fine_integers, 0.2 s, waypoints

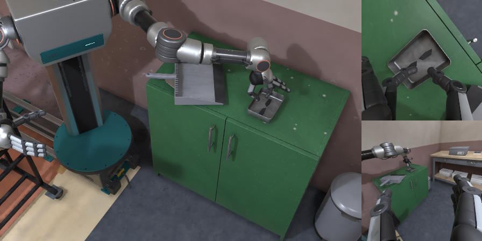R 568 -229 1112, 27 95 -16, 96 -28 -1, 126, tips 0 -75 145, 23 74 147, 0 74 147, -23 74 147. L 600 624 874, 20 12 -97, -22 -96 -17, 20, tips 0 21 144, 23 -103 129, 0 -17 145, -23 -101 131. Base. Camera 1496 -212 2180, -56 29 -78, 46 89 0
56754,-22900,111155,-15490,-11555,-13064,12610,0,-7530,14509,2303,7363,14674,0,7363,14674,-2303,7364,14674,60010,62379,87394,-29583,3594,-2814,2008,0,2123,14388,2303,-10277,12906,0,-1655,14494,-2303,-10073,13074,0,0,0

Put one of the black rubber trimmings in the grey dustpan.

56755,-22886,111160,-15489,-11557,-13063,12610,0,-7528,14510,2303,7360,14675,0,7360,14675,-2303,7360,14675,61169,62009,87394,-28505,10531,-1279,2258,0,2113,14500,2303,-10328,12805,0,-1945,14631,-2303,-10218,12923,-24,-9,2
